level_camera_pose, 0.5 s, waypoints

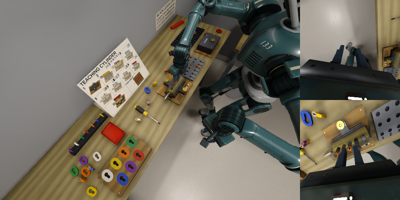R 120 693 518, 0 100 0, 76 0 65, 21. L 215 607 136, 0 100 0, -44 0 90, 36. Base. Camera 823, -6 88 47, 100 7 0
R530673380500600500576500565021 L554652284500600500456500590036 B500500500

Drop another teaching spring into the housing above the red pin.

R532669383500600500575500566021 L554652284500600500457500590036 B500499500
